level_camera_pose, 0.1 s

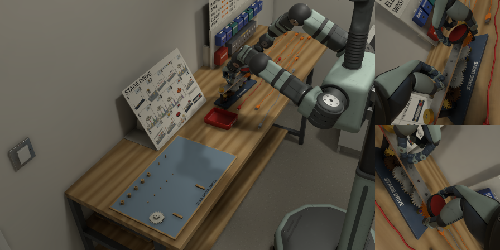R 217 1115 1841, 0 100 1, -93 0 38, 58, tips 12 5 105, 20 77 105, 5 75 105, -9 34 55. L 137 1107 1738, -1 100 1, 41 1 -91, 1, tips 12 -33 104, 19 -47 105, 5 -47 105, -9 -34 56. Base. Camera 1203, -4 62 79, 100 7 0
R554779710500600501407500538058t500500500i500500500m500500500r500500500 L534777684499600501541501409001t500500500i500500500m500500500r500500500 B500500500

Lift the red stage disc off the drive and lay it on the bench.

R554779710500600501407500538062t500496500i500500499m500502500r501500501 L534778684500600500541500409005t500503501i501499500m500499500
